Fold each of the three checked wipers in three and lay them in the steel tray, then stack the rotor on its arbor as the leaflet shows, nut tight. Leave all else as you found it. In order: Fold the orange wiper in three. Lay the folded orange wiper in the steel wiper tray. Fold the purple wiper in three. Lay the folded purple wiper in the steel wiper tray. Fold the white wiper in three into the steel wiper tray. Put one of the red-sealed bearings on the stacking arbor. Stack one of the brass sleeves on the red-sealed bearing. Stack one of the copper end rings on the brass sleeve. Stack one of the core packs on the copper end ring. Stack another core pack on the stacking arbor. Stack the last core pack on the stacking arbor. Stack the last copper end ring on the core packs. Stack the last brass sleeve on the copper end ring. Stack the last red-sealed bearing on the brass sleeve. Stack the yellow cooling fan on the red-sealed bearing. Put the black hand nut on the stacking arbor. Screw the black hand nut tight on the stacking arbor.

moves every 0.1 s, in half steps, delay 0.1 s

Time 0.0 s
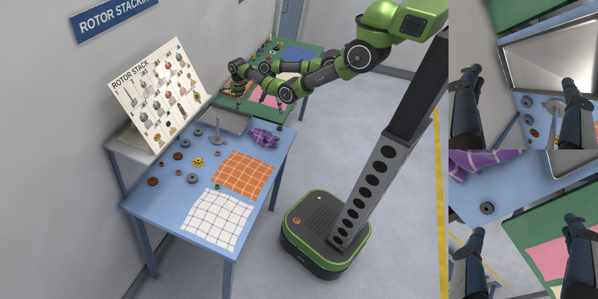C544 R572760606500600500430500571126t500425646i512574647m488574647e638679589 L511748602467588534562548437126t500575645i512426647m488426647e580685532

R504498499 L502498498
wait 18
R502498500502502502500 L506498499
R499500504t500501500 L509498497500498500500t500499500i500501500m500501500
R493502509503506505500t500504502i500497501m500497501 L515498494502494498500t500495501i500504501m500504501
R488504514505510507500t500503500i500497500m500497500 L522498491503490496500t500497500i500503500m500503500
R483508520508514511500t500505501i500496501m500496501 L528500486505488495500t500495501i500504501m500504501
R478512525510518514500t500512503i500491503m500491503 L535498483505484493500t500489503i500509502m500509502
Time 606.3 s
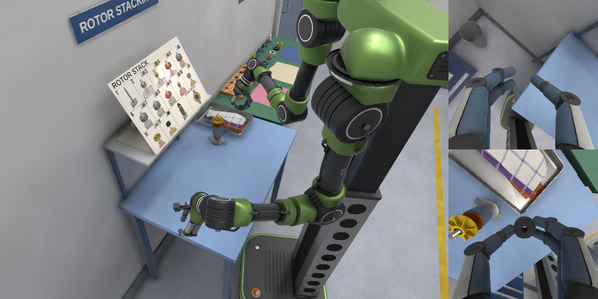C544 R524738571501600501593498536027t500478645i512524646m488522646e573688498 L471713376453588504486488598024t500521646i512480647m488480646e579688380

R428486456500486500500
R430486455500486502500t500509497m500494499
R436490458500486502500
R443492461500488502500
R453494466500490500500
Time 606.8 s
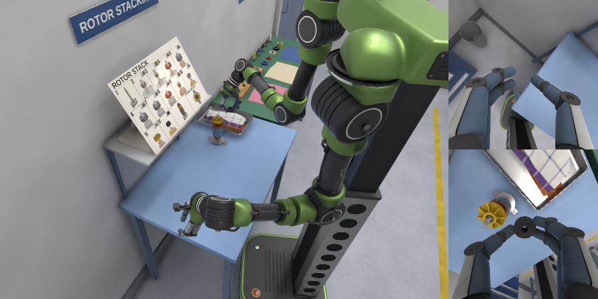C544 R509736563501600501589498545027t500479644i512524646m488522646e571688497 L471713376453588504486488598024t500521646i512480647m488480646e579688380

R462496472500492500500
R473498480
R482498485500496502500
hold
hold
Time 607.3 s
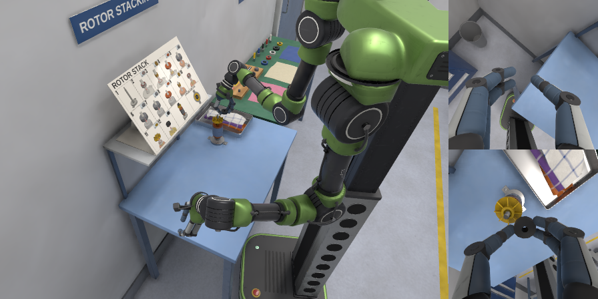C544 R503735558501600501587498549027t500479644i512524646m488522646e570688498 L471713376453588504486488598024t500521646i512480647m488480646e579688380

hold
hold
R498500498
R492500499
R486500498
R480500497
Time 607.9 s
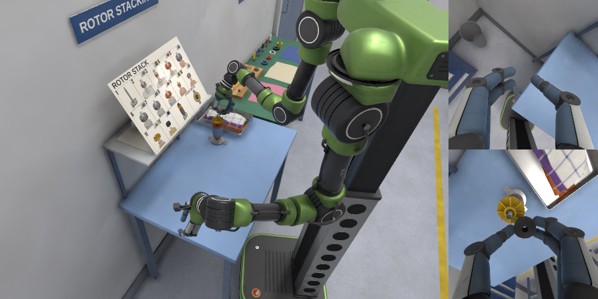C544 R501735558501600501587499549027t500479644i512524646m488522646e569688498 L471713376453588504486488598024t500521646i512480647m488480646e579688380

R478502497
R478502497
R478502497
R476502496
R480502497
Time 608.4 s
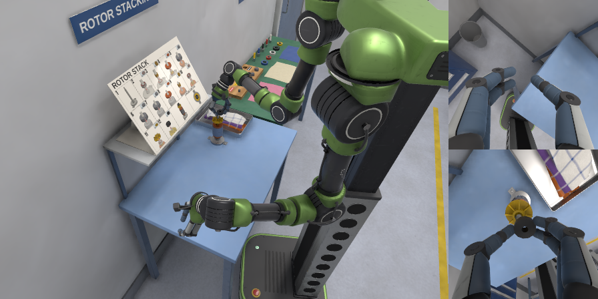C544 R497736557501600501587499549027t500479644i512524646m488522646e567687499 L471713376453588504486488598024t500521646i512480647m488480646e579688380

R484502498
hold
hold
hold
hold
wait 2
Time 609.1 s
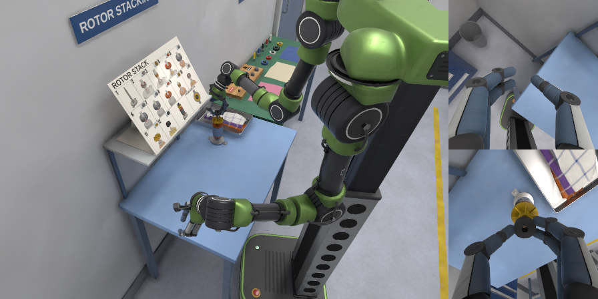C544 R494737557501600501587499549027t500479644i512524646m488522646e566687500 L471713376453588504486488598024t500521646i512480647m488480646e579688380

R500500500
R500502500
hold
R502502498
R502502498
R502502498
R502502498
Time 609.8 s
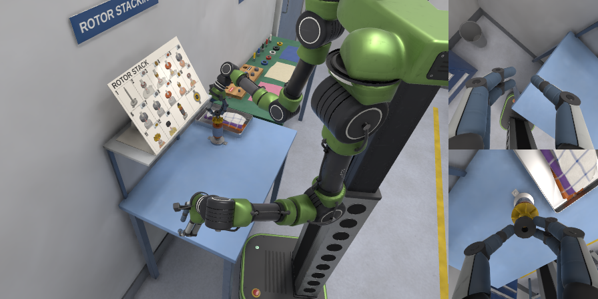C544 R494737557501600501587499549027t500479644i512524646m488522646e566687500 L471713376453588504486488598024t500521646i512480647m488480646e579688380

R502504498
hold
R502498500
hold
hold
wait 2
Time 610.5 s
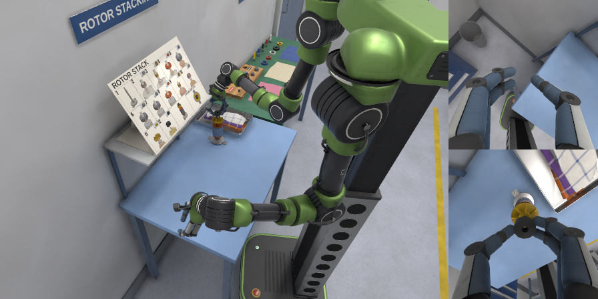C544 R494737557501600501587499549027t500479644i512524646m488522646e566687500 L471713376453588504486488598024t500521646i512480647m488480646e579688380

hold
R502500498
hold
hold
R504500499
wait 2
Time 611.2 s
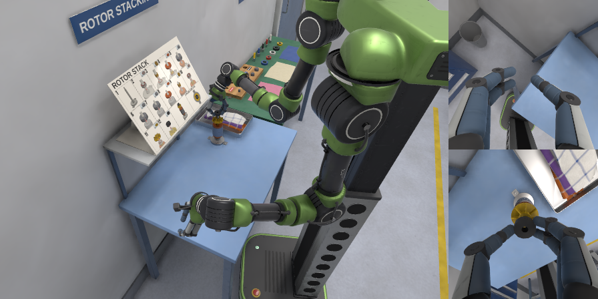C544 R494737557501600501587499549027t500479644i512524646m488522646e566687500 L471713376453588504486488598024t500521646i512480647m488480646e579688380

R504500499
R504500501
R504500501
hold
hold
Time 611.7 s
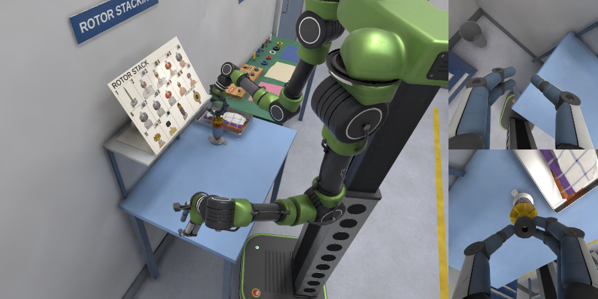C544 R494738557501600501587499549027t500479644i512524646m488522647e566687500 L471713376453588504486488598024t500521646i512480647m488480646e579688380

R502500498
hold
R502502498
hold
R502502498
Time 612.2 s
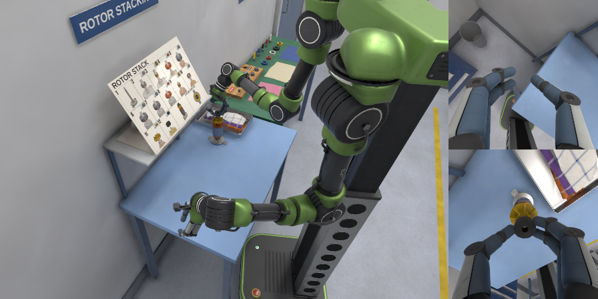C544 R494738557501600501587499549027t500479644i512524646m488522647e566687500 L471713376453588504486488598024t500521646i512480647m488480646e579688380

R502502498
hold
hold
Rt500508498m500493498
hold
hold
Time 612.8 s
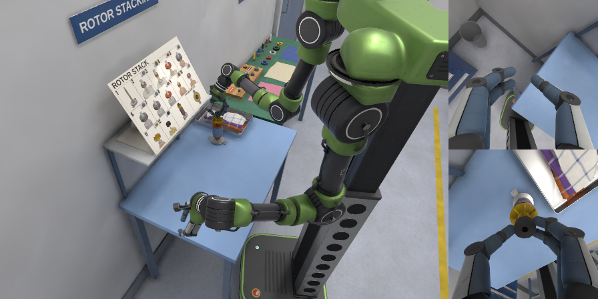C544 R494739557501600501587499549027t500479644i512524646m488522647e566687500 L471713376453588504486488598024t500521646i512480647m488480646e579688380

hold
R502500498
hold
R502502500
R502502500
R502502500
R502502498
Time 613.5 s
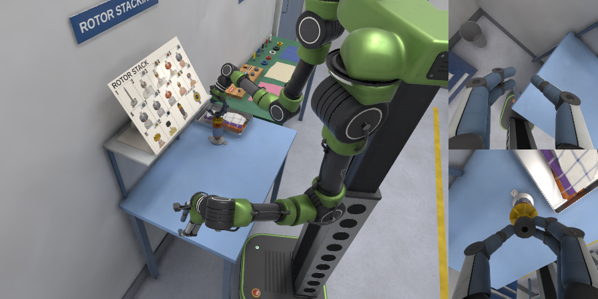C544 R494739557501600501587499549027t500478644i512524646m488522646e566687500 L471713376453588504486488598024t500521646i512480647m488480646e579688380

R502502498
R502502498
R502502498
R502502498
R502502498
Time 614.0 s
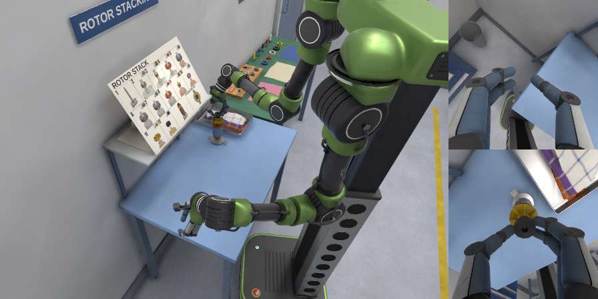C544 R494740557501600501587499549027t500478644i512524646m488522646e566687500 L471713376453588504486488598024t500521646i512480647m488480646e579688380

R502502498
R502502498
R502502498
R502502498
R502502498
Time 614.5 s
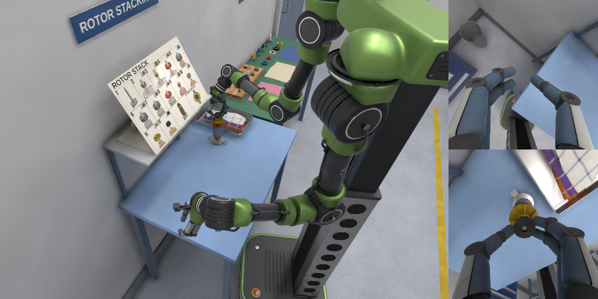C544 R494741557501600501587499549027t500478645i512524646m488522646e566687500 L471713376453588504486488598024t500521646i512480647m488480646e579688380

hold
R502504498
hold
R502498498
hold
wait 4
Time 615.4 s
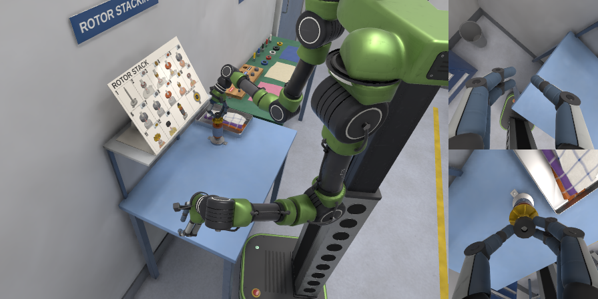C544 R494741557501600501587499549027t500478645i512524646m488522646e566687500 L471713376453588504486488598024t500521646i512480647m488480646e579688380

Rt500508498i500494499m500495499
Rt500503499i500497499m500498499
Rt500499500i500501500m500501500
Rt500498500i500502500m500502500
Rt500499500i500501500m500501500
Rt500499500i500501500m500501500
R502498500t500499500i500502500m500502500
R502496502
R503496505t500499500i500501500m500501500
Rt500498500i500499500m500501500
Rm500501500
hold
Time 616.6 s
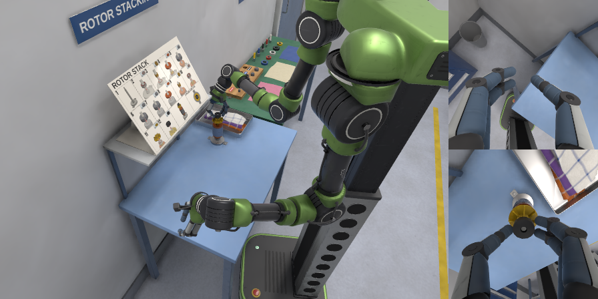C544 R495740558501600501587499549034t500474645i512527646m488525646e566687501 L471713376453588504486488598024t500521646i512480647m488480646e579688380

hold
Rt500504500i500496500m500495500
hold
Ri500496500
Rt500498500i500496500m500495500
Ri500496500m500499500
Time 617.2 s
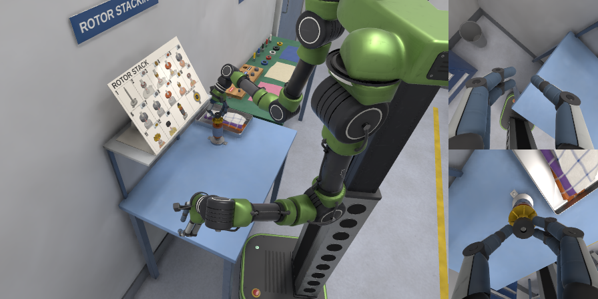C544 R495740558501600501587499549030t500475645i512522647m488522647e566687501 L471713376453588504486488598024t500521646i512480647m488480646e579688380

Rt500502500i500499500m500499500
Rt500507499i500497499m500497499
R500498498m500496499
Rt500505499i500498499m500497499
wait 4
Ri500497499
Rt500505499m500496499
hold
hold
R502498500500504500500
R502498500500516500500
R502498498500528500500i500496499
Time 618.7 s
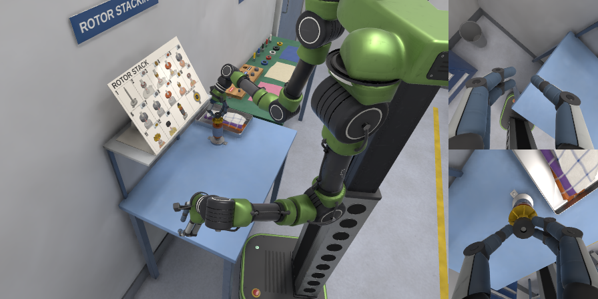C544 R494740558501600501587499549028t500476645i512522646m488521647e566687501 L471713376453588504486488598024t500521646i512480647m488480646e579688380

R502498498500538500500
R502498498500540500500t500506498
R502498498500542500500
R502498498502542500500
R502498498502542500500
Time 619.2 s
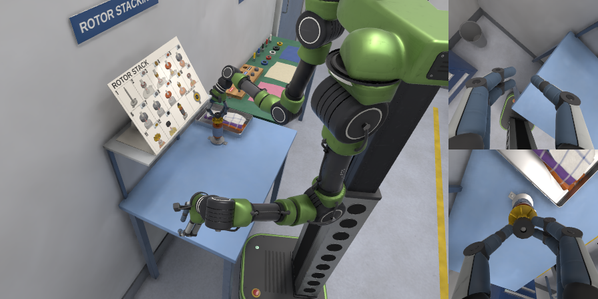C544 R494740558501600500596499527028t500476645i512522646m488521647e568687498 L471713376453588504486488598024t500521646i512480647m488480646e579688380

R502498498502542502500
R502498498502542502500
R502498498502542500500
R502498498500542500500
R502498498500536500500
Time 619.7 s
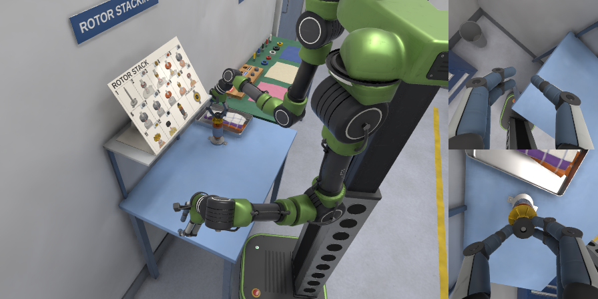C544 R494740558501600501600499498028t500476645i512522646m488521647e571688494 L471713376453588504486488598024t500521646i512480647m488480646e579688380

R502498498500524502500
hold
hold
hold
hold
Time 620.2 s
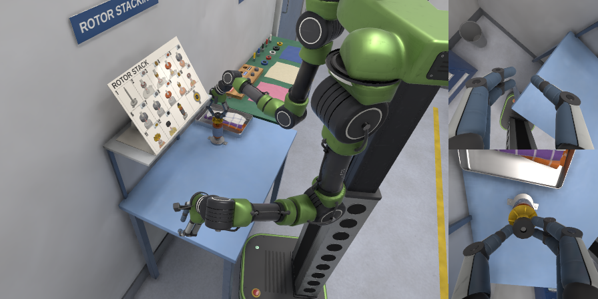C544 R494740558501600500598499482028t500476645i512522646m488521647e572688493 L471713376453588504486488598024t500521646i512480647m488480646e579688380

Rt500503499i500498499m500497499
Rt500501500i500499500m500499500
Rt500499500i500501500m500501500
Rt500498500i500503500m500503500
Rt500496500i500504500m500504500
Ri500504500m500504500
Rt500498500i500503500m500505500
Ri500502500m500503500
hold
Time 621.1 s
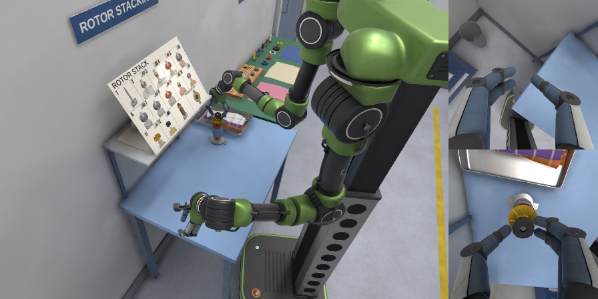C544 R494740558501600500598499482037t500472645i512526646m488526647e572688493 L471713376453588504486488598024t500521646i512480647m488480646e579688380

Ri500501500
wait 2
R502498500500490500500
R502500500500466500500
R502500500500442500500
R502500500498426500500
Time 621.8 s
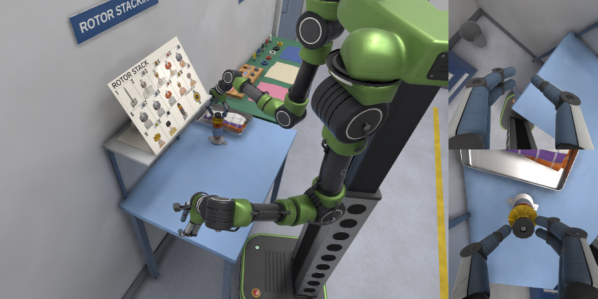C544 R494740558501600501600499492039t500471645i512528646m488528647e571688493 L471713376453588504486488598024t500521646i512480647m488480646e579688380

R502498500498420500500
R500496500498418500500
R502498500498418500500
R502498500498418500500
R502498500498416500500
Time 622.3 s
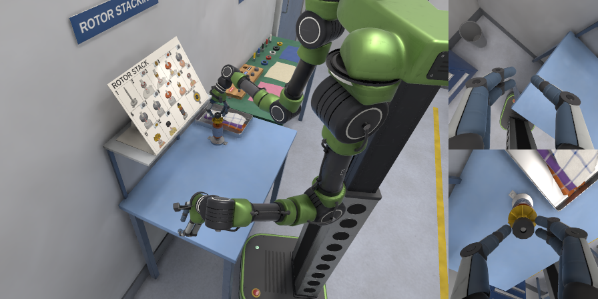C544 R495740558501600501589498545039t500471645i512528646m488528647e567687500 L471713376453588504486488598024t500521646i512480647m488480646e579688380

R502498500498426500500
R500496500498450500500
hold
hold
R503498496
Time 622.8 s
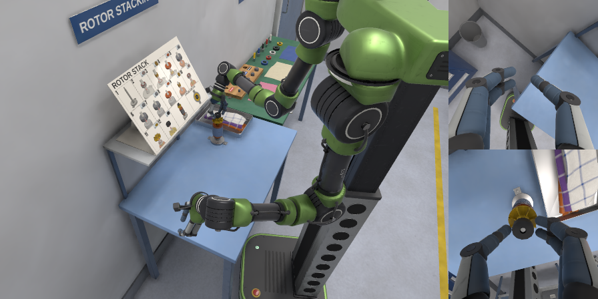C544 R494740558501600500565499576039t500471645i512528646m488528647e562685506 L471713376453588504486488598024t500521646i512480647m488480646e579688380

hold
hold
hold
Rt500502500i500498500m500497500
Rt500505500i500495500m500494500
hold
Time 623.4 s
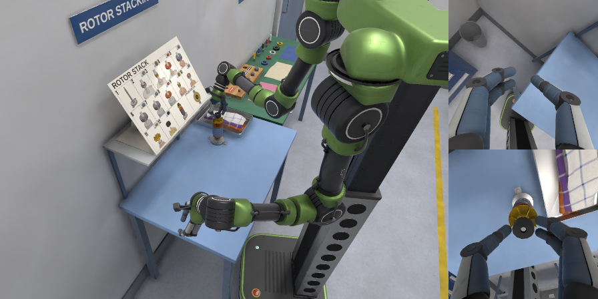C544 R495740558502600500565499576037t500472645i512527646m488526647e561685506 L471713376453588504486488598024t500521646i512480647m488480646e579688380

Rt500505500i500495500m500494500
Rt500499500i500495500m500494500
Rt500499500i500495500m500499500
Rt500503500i500499500m500498499
Rt500507498i500497499m500495498
Ri500498499
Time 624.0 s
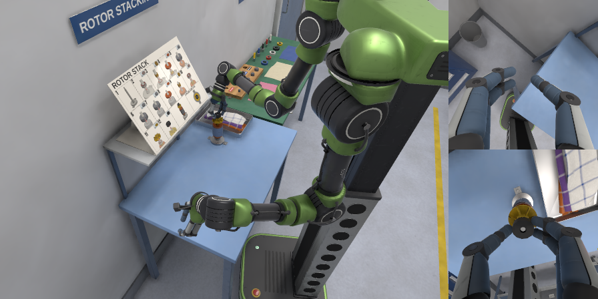C544 R495740558502600500565499576029t500475646i512521647m488521647e561685506 L471713376453588504486488598024t500521646i512480647m488480646e579688380

Rm500496499
Rt500505499
hold
Ri500497499
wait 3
Rt500506498
Rm500495498
hold
Ri500496499
hold
hold
R502498500500510502500
R502498500502534502500t500507499
R502498500502558500500m500494499
R502498498502572500500
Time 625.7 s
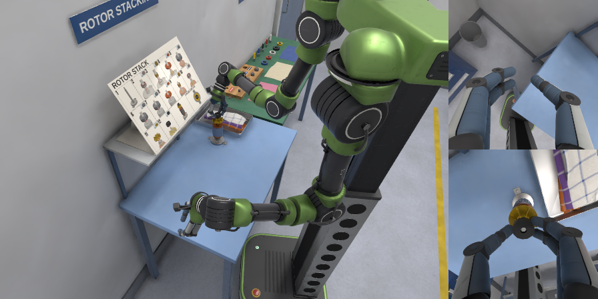C544 R494740558501600500572499569028t500476645i512521646m488521646e562686505 L471713376453588504486488598024t500521646i512480647m488480646e579688380

R502498498502580500500
R502498498502582502500
R502498498502584502500
R502500498502582502500
R502500498502582502500
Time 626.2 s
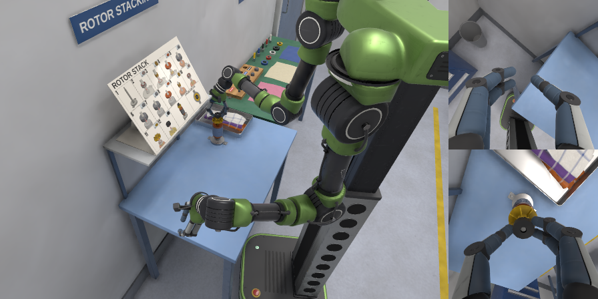C544 R494740558501600500598499521028t500476646i512521646m488521647e568687498 L471713376453588504486488598024t500521646i512480647m488480646e579688380

R502498498502574502500
R502498498502550502500
hold
hold
hold
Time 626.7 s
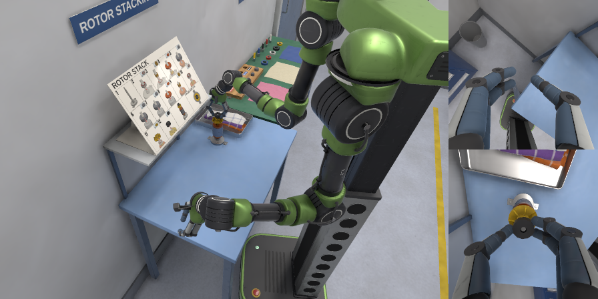C544 R494740558500600500598500482028t500476646i512521646m488521647e572688493 L471713376453588504486488598024t500521646i512480647m488480646e579688380

hold
Rt500506498i500497499m500495498
Rt500502499i500499499m500498499
Rt500499500i500501500m500501500
Rt500498500i500502500m500502500
Rt500497500i500503500m500503500
Rt500496500i500504500m500504500
Rt500496500i500504500m500506500
Rt500498500i500503500m500504500
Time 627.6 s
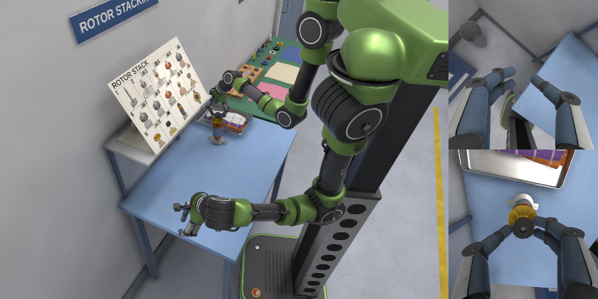C544 R495740558500600501598500482035t500472646i512524646m488524647e572688493 L471713376453588504486488598024t500521646i512480647m488480646e579688380

hold
Rt500501500
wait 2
R502498500500490500500
R502498500500466500500
R502498500500442500500
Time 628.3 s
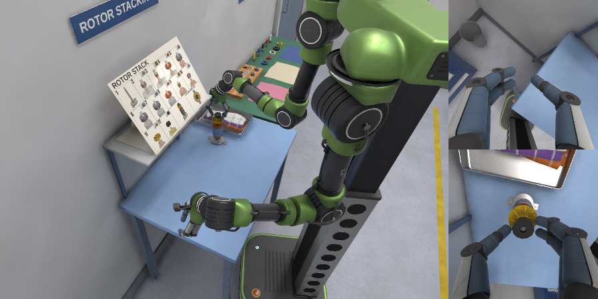C544 R495740558500600501599500485039t500471646i512527646m488528647e572688493 L471713376453588504486488598024t500521646i512480647m488480646e579688380

R502500498498428500500
R502500500498420500500
R500498500498418500500
R502498500498416500500
R500496500498416500500
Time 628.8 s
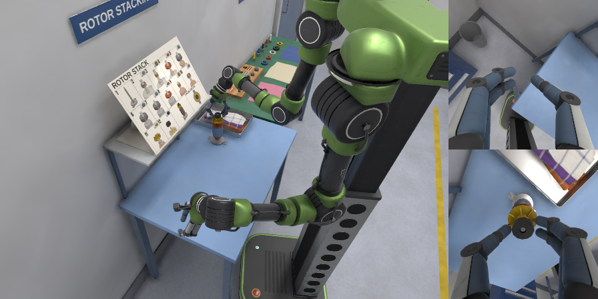C544 R495740558501600501594499535039t500471646i512527646m488528647e568687498 L471713376453588504486488598024t500521646i512480647m488480646e579688380

R502496500498418500500
R502498498498428500500
R502498498498450500500
hold
hold
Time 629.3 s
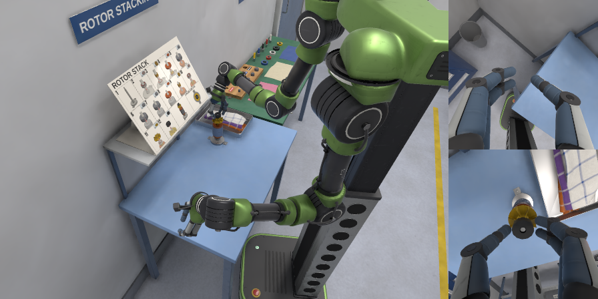C544 R495740558501600500566499575039t500471646i512527646m488528647e562685505 L471713376453588504486488598024t500521646i512480647m488480646e579688380

R500498498
hold
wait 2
Rt500506500i500495500m500494500
R502498498
Rt500506500
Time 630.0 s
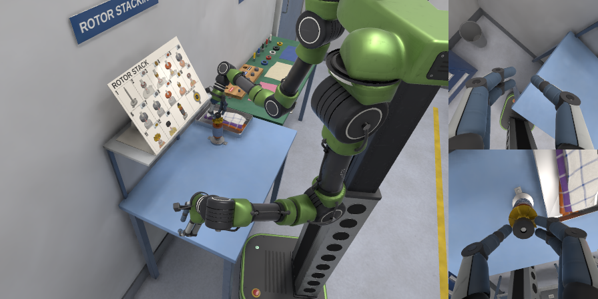C544 R494740558501600500565499576034t500474646i512525646m488525647e561685506 L471713376453588504486488598024t500521646i512480647m488480646e579688380

Rt500501500i500495500m500494500
hold
Rt500502499i500499500m500499499
Rt500506498i500498499m500497498
Rt500509497i500496498m500495498
hold
Rt500508498i500496499
hold
